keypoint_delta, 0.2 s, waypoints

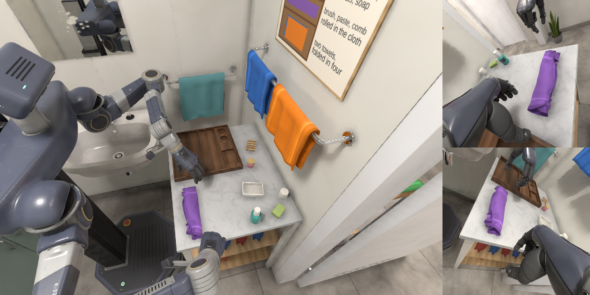R -47 768 217, 0 100 0, 12 0 99, 19, tips 15 23 125, 15 71 126, 6 44 74, -10 40 66, -21 39 59. L -146 750 517, -1 100 1, -84 -1 54, 76, tips 15 -1 124, 21 -92 125, 4 -93 125, -12 -93 122, -27 -93 108. Base. Camera 850, -1 74 67, 100 1 0

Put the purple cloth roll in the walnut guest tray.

R500500500500499496501499505t500500500i500500500m500500499r500500500l499500500 L501503484489499492508499508t500501500m500499500r500500500l500498499 B500500500
